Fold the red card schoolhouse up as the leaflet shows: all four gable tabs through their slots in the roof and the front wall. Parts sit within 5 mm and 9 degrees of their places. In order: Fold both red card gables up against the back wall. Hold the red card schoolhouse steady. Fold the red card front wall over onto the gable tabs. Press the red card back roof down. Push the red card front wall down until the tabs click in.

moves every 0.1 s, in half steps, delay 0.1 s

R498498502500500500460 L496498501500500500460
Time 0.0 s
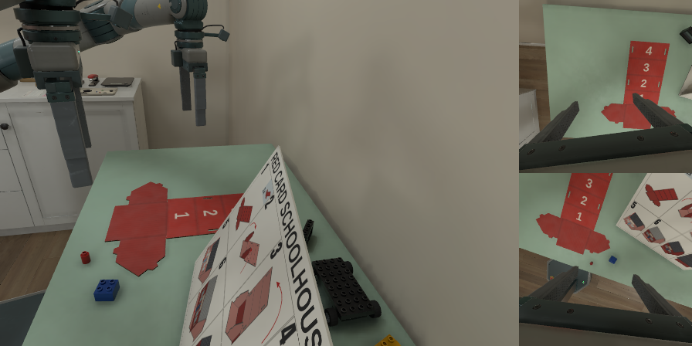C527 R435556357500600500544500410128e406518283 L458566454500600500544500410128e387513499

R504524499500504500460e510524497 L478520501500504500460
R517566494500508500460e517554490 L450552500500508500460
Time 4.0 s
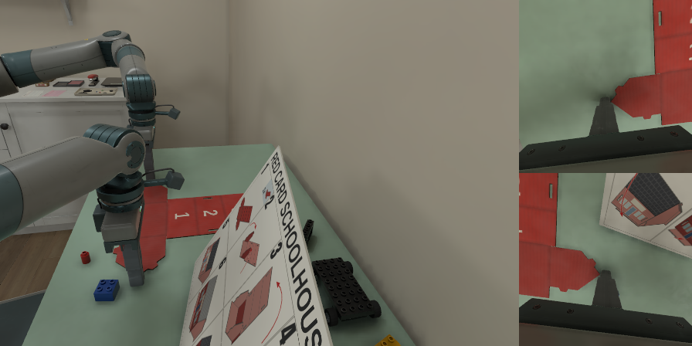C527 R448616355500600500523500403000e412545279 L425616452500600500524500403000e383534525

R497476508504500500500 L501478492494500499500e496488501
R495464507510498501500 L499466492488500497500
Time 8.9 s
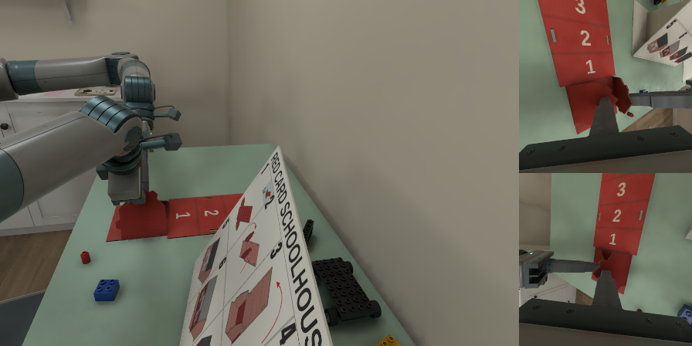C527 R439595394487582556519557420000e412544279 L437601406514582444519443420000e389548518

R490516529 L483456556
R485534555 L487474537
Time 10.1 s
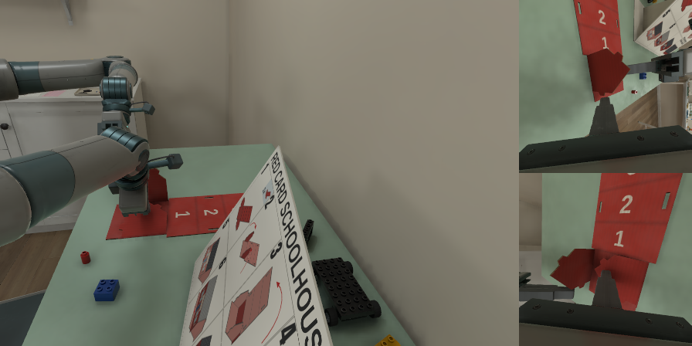C527 R435611408487582556519557420000e422541289 L416604418517572433517431430000e373555543

L508552465
L504538482498500500500
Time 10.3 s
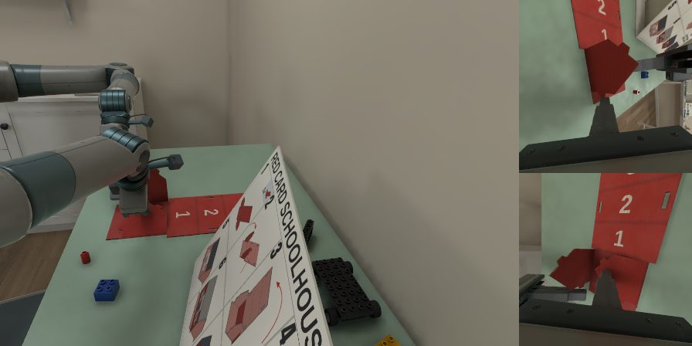C527 R436611408486582556519557420000e422541289 L416611413517571432517430431000e376563539

L501524494
L498514500
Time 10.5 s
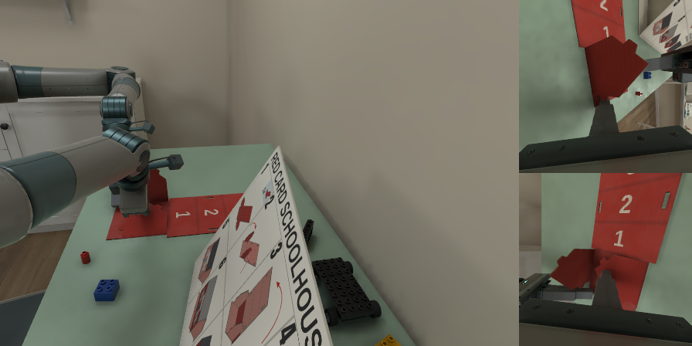C527 R436611408486582556519557420000e422541289 L417613412517571431517429431000e376564538

hold
hold
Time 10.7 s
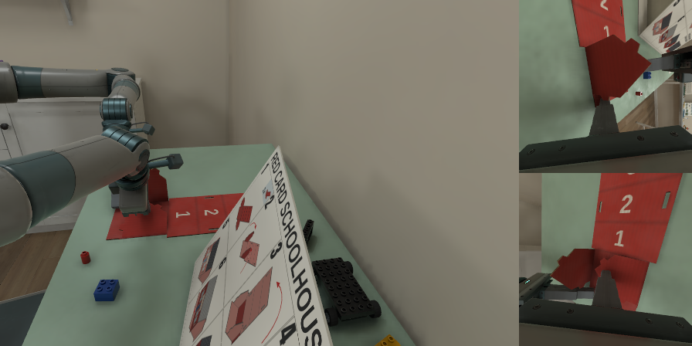C527 R436611408487582556520557420000e422541289 L417614412517570431517429432000e376565538

hold
hold
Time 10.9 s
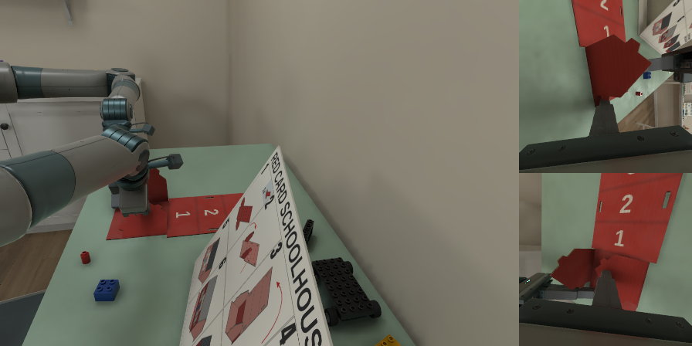C527 R436611408487582556520557420000e422541290 L417614412517570431517429432000e376565538

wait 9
R500500500
hold
hold
R501474492
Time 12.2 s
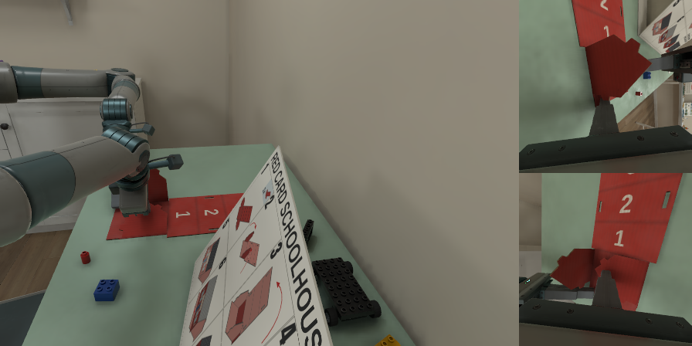C527 R436611408486582556519557421000e422541289 L417614412517570431517428432000e376565538

R504448480498500500500
R509424459488500497500
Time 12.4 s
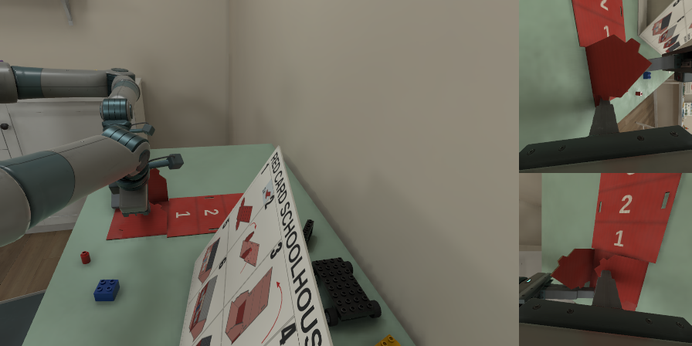C527 R436608407486582556519557420000e421541288 L417614412517570430517428432000e376566538

R514416439477500493500
R518418420465500492500
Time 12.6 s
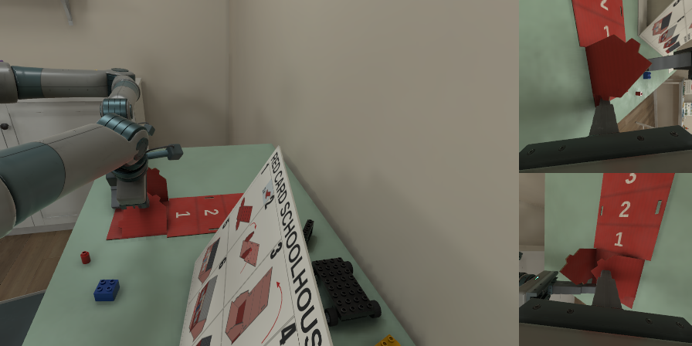C527 R437604404487584553520555419000e420540287 L417614412517570431517428432000e376565538

R521422408457500491500
R519420408453500488500e496442514
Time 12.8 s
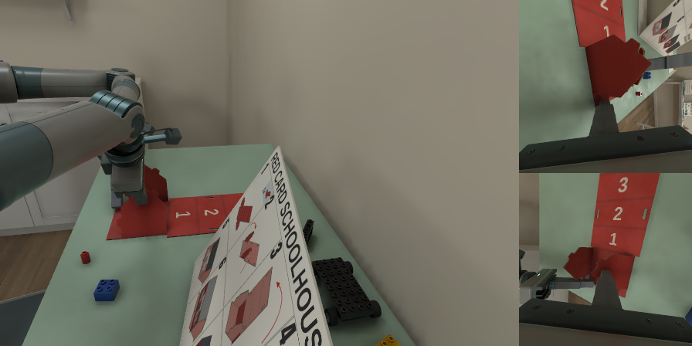C527 R438597397489589545521546414000e418538286 L417614412517570431517428432000e376565538

R517418424451500488500
R503424478451500488500
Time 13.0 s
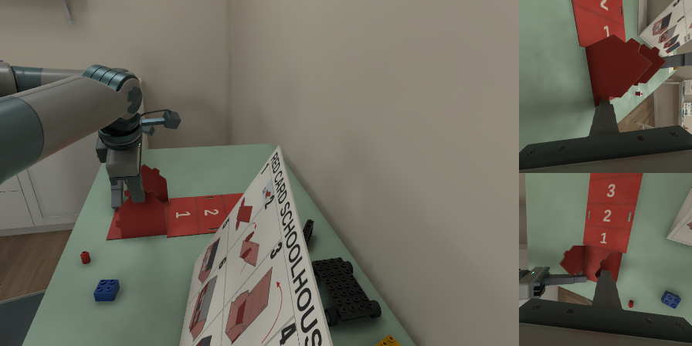C527 R440591389492594534522535409000e418535286 L417614412517570431517428432000e376566538

R489440539453500490500
R477470588455500490500e571368662
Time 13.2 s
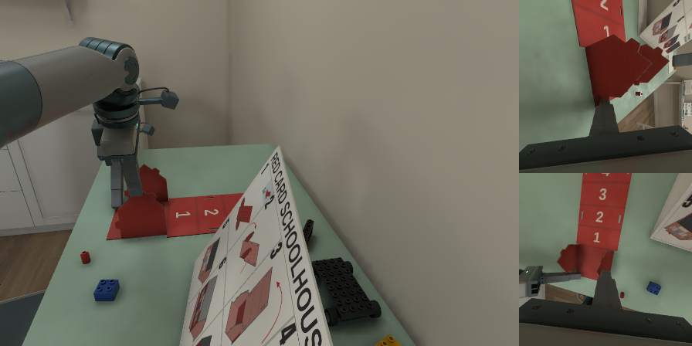C527 R441585387495598521523522405000e419528290 L417614412517570431517429432000e376566539

R473500603461500491500e567384675
R478534584473500493500e552428637
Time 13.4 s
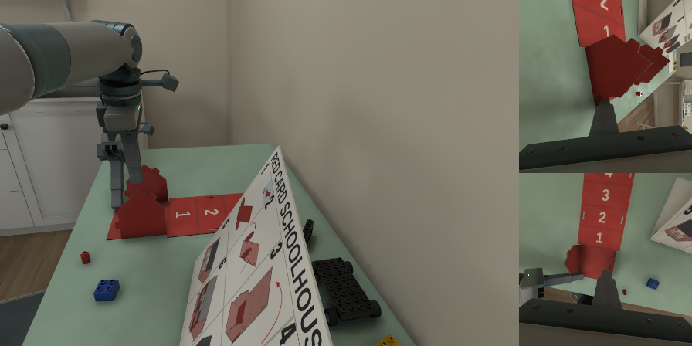C527 R439582395498600509523509403000e425517302 L417614412517570430517428432000e376566538

R483554554
R491550527
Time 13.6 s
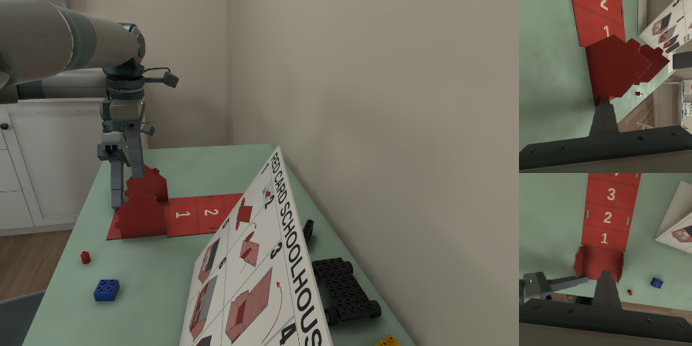C527 R437585402500600500523500403000e429509315 L417614412517570430516428432000e376566538

hold
hold
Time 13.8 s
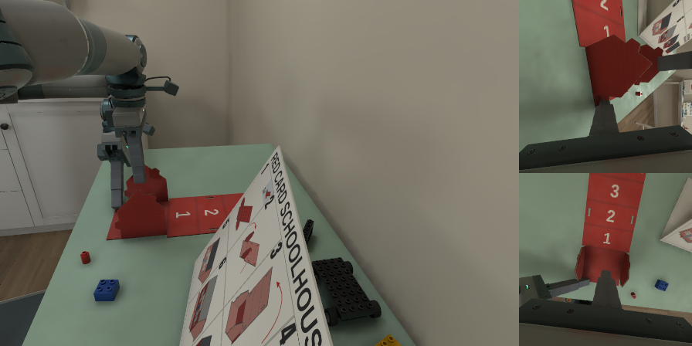C527 R437590404500600499523499403000e432509321 L417614412517570430517428432000e376566538

hold
hold
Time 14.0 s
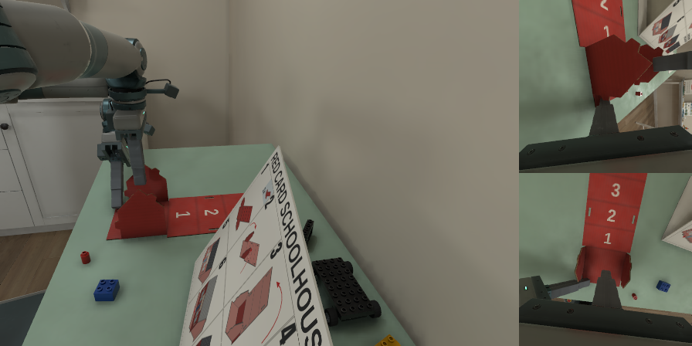C527 R437590404500600500523500403000e432509321 L417614412517570430517428432000e376566538

R499498506500500500540
R501498512500502500540
R503498512500502500540
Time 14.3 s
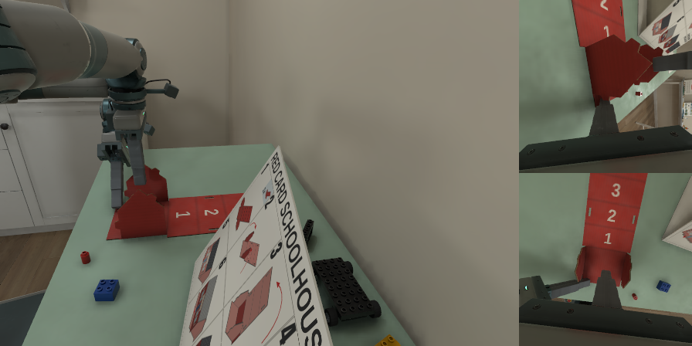C527 R437590404500600500523500403013e433509321 L417614412517570431517428432000e376566538

R501498508500502500540
R500498502500502500540
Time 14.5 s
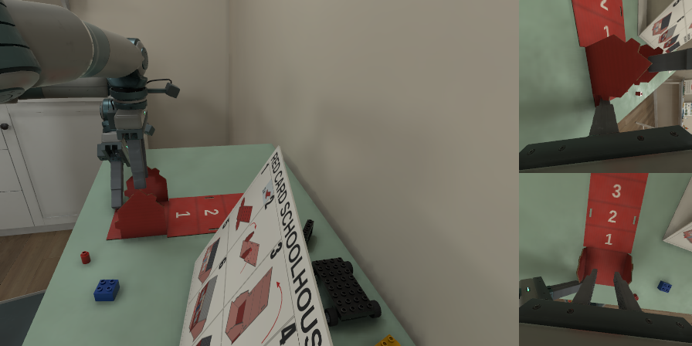C527 R437590405500600500523500403040e433509322 L417614412517570430517428432000e376566538

R498498500500500500540
R498498500500500500533
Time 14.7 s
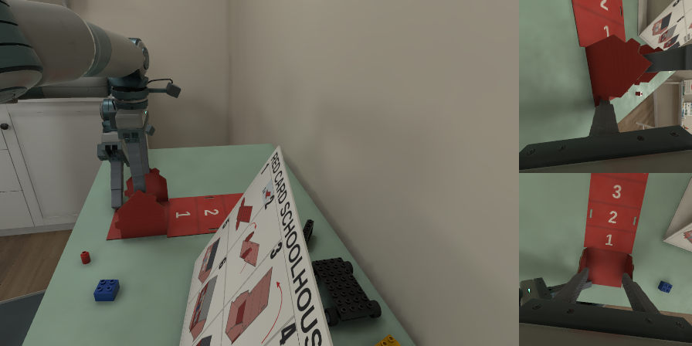C527 R437590405500600500522500403080e433509322 L417614412517570430517428432000e376566538

hold
hold
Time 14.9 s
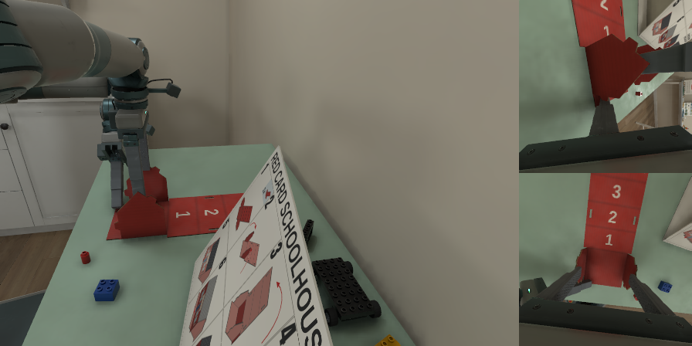C527 R437590405500600500522500403113e433509322 L417614412517570430517428432000e376566538

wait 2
R506478503500500500472
R521460507500500500460
